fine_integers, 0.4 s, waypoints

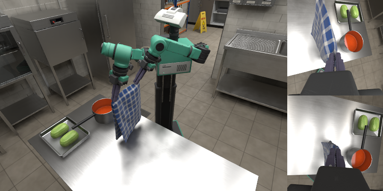R 506 -417 348, 5 -31 -95, -69 -70 19, 2. L 377 -297 349, 2 -54 -84, -73 -58 36, 4. Camera 1131 -335 831, -79 8 -61, 13 99 -4
50622,-41653,34778,26548,-10536,2422,205,37668,-29747,34943,23965,-10277,3260,366

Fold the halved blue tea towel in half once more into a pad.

49386,-42883,35013,26389,-10441,2360,0,36513,-31045,35207,23637,-10301,3102,0
